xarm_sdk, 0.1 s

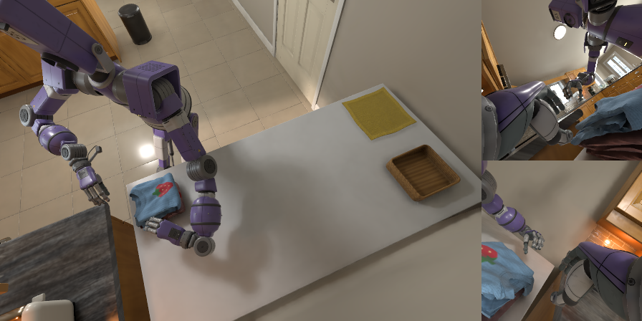R 405 24 965, 35 47 -81, 48 66 59, 47, tips 15 16 124, 21 78 125, 4 78 125, -13 78 122. L 431 264 919, 2 -83 -56, -1 56 -83, 43, tips 15 -18 124, 21 -76 125, 4 -76 125, -13 -77 121. Base. Camera 487 727 1833, -41 -24 -88, -35 93 -9
right.set_servo_cartesian([404.8, 24.1, 965.3, 144.2, 0.5, 143.7])
right.set_gripper_position(413)
right.move_thumb(14.7, 16.1, 124.4)
right.move_index(21.1, 77.5, 125.2)
right.move_middle(4.0, 77.8, 125.3)
right.move_ring(-12.6, 77.9, 121.5)
left.set_servo_cartesian([431.2, 264.3, 919.4, -124.0, 0.1, -178.9])
left.set_gripper_position(382)
left.move_thumb(15.1, -18.0, 124.1)
left.move_index(21.0, -76.3, 125.0)
left.move_middle(4.0, -75.8, 125.2)
left.move_ring(-12.6, -77.0, 121.4)
base.move(0.0, 0.0, 0.0)

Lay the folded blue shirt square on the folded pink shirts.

right.set_servo_cartesian([404.7, 24.1, 965.3, 144.2, 0.5, 143.7])
right.set_gripper_position(414)
right.move_thumb(14.7, 16.6, 124.4)
right.move_index(21.0, 77.2, 125.2)
right.move_middle(4.0, 77.4, 125.2)
right.move_ring(-12.5, 77.4, 121.6)
left.set_servo_cartesian([430.5, 252.5, 916.0, -121.3, 0.3, -180.4])
left.set_gripper_position(350)
left.move_thumb(15.2, -22.0, 124.1)
left.move_index(21.0, -74.3, 125.0)
left.move_middle(4.0, -75.4, 125.2)
left.move_ring(-12.7, -76.3, 121.4)
base.move(0.0, 0.2, 0.0)
